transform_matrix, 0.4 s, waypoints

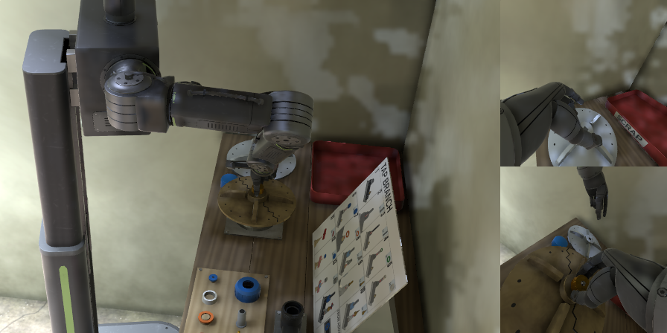R 379 15 104, 0 1 -100, 23 97 1, 22, tips 13 19 104, 20 54 105, 5 55 105, -8 33 51, -17 33 46. L 389 252 148, 71 -29 -64, -38 -92 0, 42, tips 13 -2 105, 13 -77 105, 5 -36 62, -8 -34 55, -18 -33 50. Base. Camera 93 -1470 1279, 14 79 -59, 99 -13 6
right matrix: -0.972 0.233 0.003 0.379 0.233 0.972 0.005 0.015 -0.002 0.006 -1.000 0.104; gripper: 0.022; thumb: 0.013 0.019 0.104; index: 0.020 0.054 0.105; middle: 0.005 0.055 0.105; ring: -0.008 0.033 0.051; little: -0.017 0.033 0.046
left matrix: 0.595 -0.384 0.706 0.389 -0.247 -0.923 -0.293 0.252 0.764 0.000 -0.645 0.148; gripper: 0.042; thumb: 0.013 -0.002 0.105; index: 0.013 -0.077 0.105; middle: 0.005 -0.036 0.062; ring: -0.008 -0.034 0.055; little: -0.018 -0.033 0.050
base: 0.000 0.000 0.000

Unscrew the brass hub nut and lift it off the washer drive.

right matrix: -0.778 -0.628 0.000 0.380 -0.628 0.778 0.003 0.013 -0.002 0.002 -1.000 0.105; gripper: 0.008; thumb: 0.013 0.026 0.103; index: 0.020 0.050 0.105; middle: 0.006 0.052 0.105; ring: -0.008 0.033 0.049; little: -0.018 0.033 0.044
left matrix: 0.595 -0.384 0.706 0.389 -0.248 -0.923 -0.294 0.253 0.765 0.000 -0.644 0.148; middle: 0.005 -0.037 0.062; little: -0.017 -0.033 0.050
